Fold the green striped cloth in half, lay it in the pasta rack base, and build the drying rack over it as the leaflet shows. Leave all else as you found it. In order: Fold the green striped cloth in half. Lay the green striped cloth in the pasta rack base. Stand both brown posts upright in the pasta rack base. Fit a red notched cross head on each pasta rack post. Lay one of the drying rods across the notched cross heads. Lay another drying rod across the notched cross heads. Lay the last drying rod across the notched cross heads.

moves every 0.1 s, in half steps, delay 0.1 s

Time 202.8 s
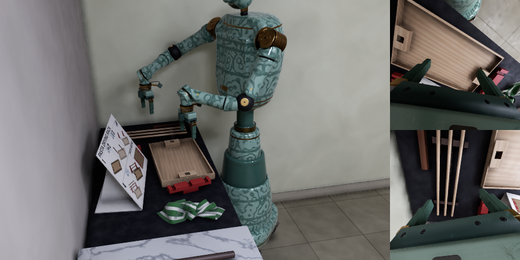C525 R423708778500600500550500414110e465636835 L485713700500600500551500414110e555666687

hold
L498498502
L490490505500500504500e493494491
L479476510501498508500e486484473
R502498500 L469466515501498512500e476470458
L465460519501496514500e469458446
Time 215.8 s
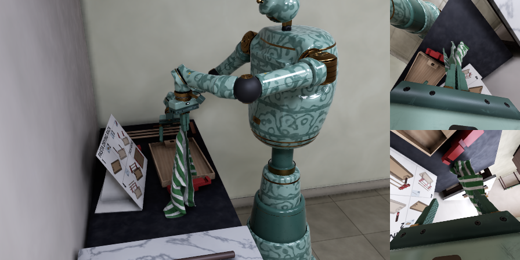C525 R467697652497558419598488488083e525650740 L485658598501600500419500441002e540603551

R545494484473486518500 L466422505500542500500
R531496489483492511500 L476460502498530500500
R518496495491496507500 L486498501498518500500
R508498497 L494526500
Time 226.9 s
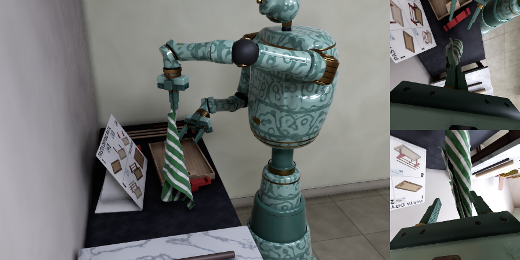C525 R485685622454542422586500449069e555675721 L477638598500600500592500460002e539578562

R500532500e483528513 Le502516504
R502536500e485532511 Le500518504
R500538500e487534511 Le500520504
R500538500e487536511 Le500520504
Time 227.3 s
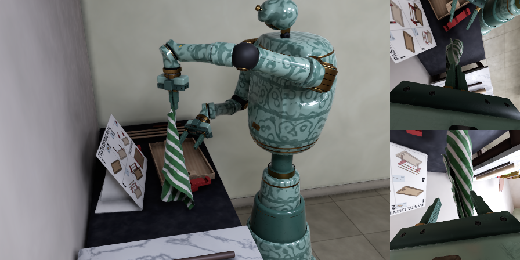C525 R485692622453542422586500449069e552681724 L476638598500600500592500460002e539581563

R500536500e487534509 L500498502e500520504
R500532500e489530509 Le500518506
R502528500e491524507 L502500500e500514504
R502522500e493518507 L502500500e500512502
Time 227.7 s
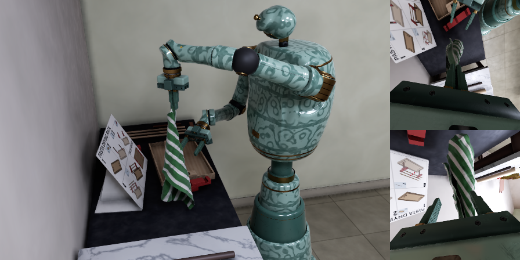C525 R485699622453542422586500449069e550686725 L476638598500600500592500460002e539584563

R502514500e493510507 L502502500e500510502
Re493504507 L500500500
hold
hold
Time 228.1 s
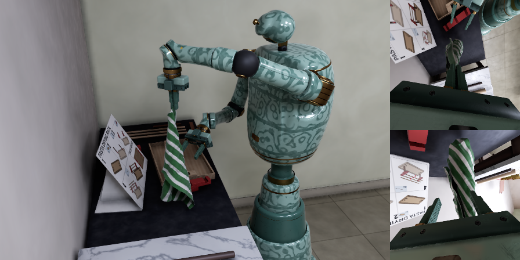C525 R485703622453542422586500449069e548689727 L476638598500600500592500460002e539586563

hold
hold
R497502506500498500500
R495502512502496500500
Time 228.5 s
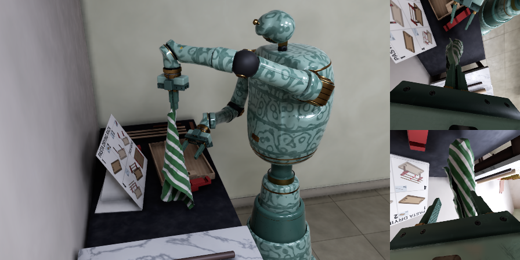C525 R485703622454542422586500449069e548689727 L476638598500600500592500460002e539586563

R492504521502490500500
R488508527504486500500
R483510534506484500500
R483510536506482500500
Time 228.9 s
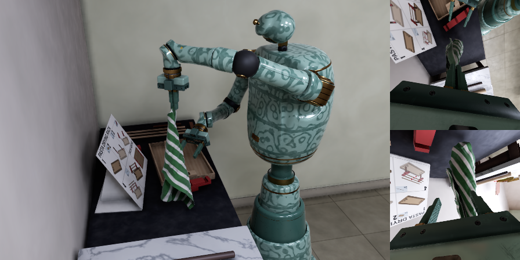C525 R483704626458543420589501454069e542684733 L476638598500600500592500460002e539586563

R483510538506482500500
R483510538506482498500
R483510538506482498500
R483510538506480500500
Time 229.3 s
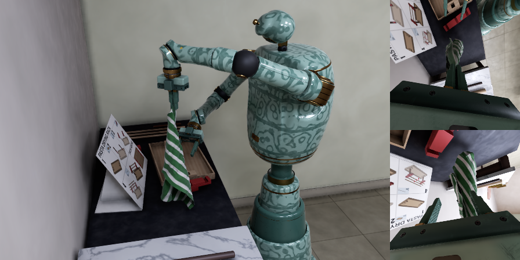C525 R480706634469547417594502466069e530672743 L476638598500600500592500460002e539586563

R483512536506480500500
R478512528506480498500
R474516500506474498500
R469520468506464498500
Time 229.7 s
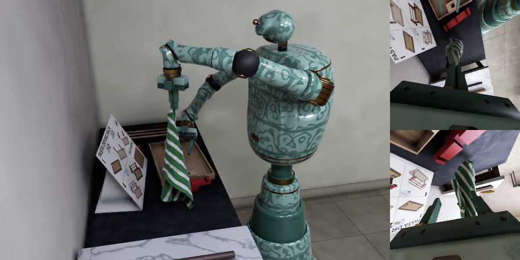C525 R475709641483552416598502481069e518659746 L476638599500600500592500460002e539586563

R465522439506456498500
R464520427506454498500
R473514438506464500500
R483510461504478500500
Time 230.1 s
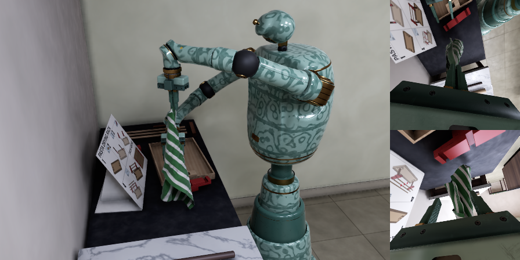C525 R468713631507555416600501509069e510665730 L476638598500600500592500460002e539586563

R493506483502490500500
hold
hold
hold
